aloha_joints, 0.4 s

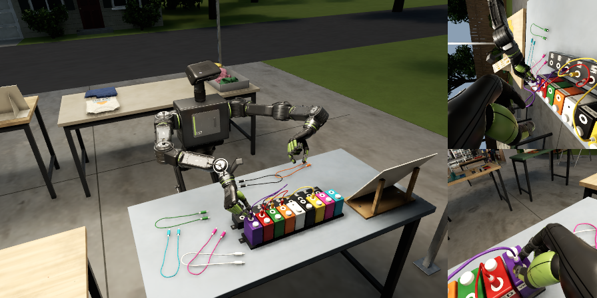R joints 87 17 -89 62 39 -52 125, 756 -60 128, 52 53 -67, 71 -70 -1, 0, tips 15 37 124, 15 60 126, 7 45 63, -10 43 57, -22 42 52. L joints 99 27 -72 31 125 -81 -120, 692 204 267, 66 -26 -70, 37 93 0, 13, tips 16 -27 124, 15 -67 125, 6 -43 74, -10 -40 66, -21 -39 59. Torso joints 356. Base. Camera 1576 -479 935, -81 32 -49, 39 92 -4
[1.736, 0.468, -1.262, 0.547, 2.179, -1.407, -2.090, 0.14, 0.016, -0.027, 0.124, 0.015, -0.067, 0.125, 0.006, -0.043, 0.074, -0.010, -0.040, 0.066, -0.021, -0.039, 0.059, 1.520, 0.293, -1.560, 1.081, 0.673, -0.915, 2.188, 0.00, 0.015, 0.037, 0.124, 0.015, 0.060, 0.126, 0.007, 0.045, 0.063, -0.010, 0.043, 0.057, -0.022, 0.042, 0.052, 0.356, 0.000, 0.000, 0.000]

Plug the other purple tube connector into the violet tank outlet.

[1.736, 0.466, -1.262, 0.543, 2.180, -1.408, -2.092, 0.13, 0.016, -0.027, 0.124, 0.015, -0.066, 0.125, 0.006, -0.043, 0.074, -0.010, -0.040, 0.065, -0.021, -0.039, 0.059, 1.515, 0.291, -1.561, 1.079, 0.668, -0.912, 2.191, 0.00, 0.017, 0.047, 0.121, 0.017, 0.049, 0.123, 0.007, 0.045, 0.064, -0.010, 0.043, 0.057, -0.022, 0.042, 0.052, 0.356, 0.000, 0.000, 0.000]
